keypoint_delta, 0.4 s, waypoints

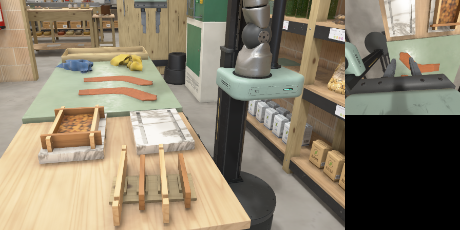R -77 123 1086, 0 100 -1, -98 0 -20, 36. Camera 443, 0 39 92, 100 -1 0

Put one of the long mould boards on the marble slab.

R485540367503498481502498485
